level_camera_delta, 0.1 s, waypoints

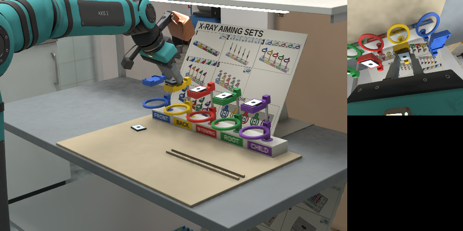R -16 381 1526, 39 81 44, -66 -9 75, 30. Camera 545, -1 31 95, 100 4 0

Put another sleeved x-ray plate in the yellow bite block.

R506502500500501496492
